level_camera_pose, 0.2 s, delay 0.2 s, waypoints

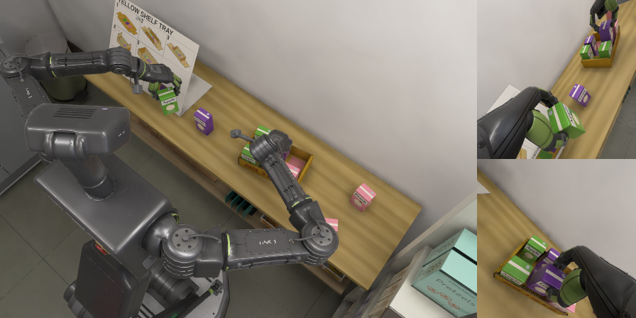R 93 1173 652, -1 100 -1, 49 1 87, 35, tips 15 21 124, 24 70 126, 6 70 125, -10 43 56, -22 42 51. L -262 1115 851, 0 100 0, -92 0 -38, 51, tips 15 -14 124, 24 -79 126, 6 -79 125, -10 -43 56, -22 -42 51. Base. Camera 2116, -1 88 47, 100 1 0
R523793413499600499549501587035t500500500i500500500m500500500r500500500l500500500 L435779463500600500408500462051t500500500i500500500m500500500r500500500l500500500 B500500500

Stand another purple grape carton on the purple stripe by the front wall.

R523804412500600500550500587020t501510498i499494499m501495499l501499500 L435779463500600500407500462037t500488498i499504499m500508499l501500500 B500501500
